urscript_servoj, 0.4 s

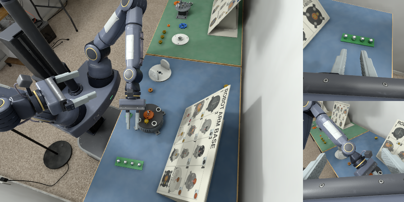R joints -10 -22 -11 114 49 66 96, 332 -126 379, 37 88 -28, 92 -39 -1, 110. L joints 6 40 39 115 20 0 107, 450 -103 111, 32 -78 -54, -92 -38 0, 27. Torso joints 467. Base. Camera 728 -330 813, -31 45 -84, 89 45 -9
servoj([-0.1826, -0.3834, -0.1880, 1.9919, 0.8516, 1.1516, 1.6694]) # right
rq_move(0) # right
servoj([0.1105, 0.7015, 0.6880, 2.0095, 0.3500, 0.0000, 1.8760]) # left
rq_move(193) # left
set_torso([0.467])
set_base([0.000, 0.000, 0.0000])

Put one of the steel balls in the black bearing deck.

servoj([-0.1827, -0.3826, -0.1887, 1.9925, 0.8522, 1.1514, 1.6679]) # right
servoj([-0.4198, 0.8087, 0.4301, 2.0006, 0.5893, -0.4192, 2.0727]) # left
rq_move(200) # left
set_base([0.000, 0.000, 0.0002])
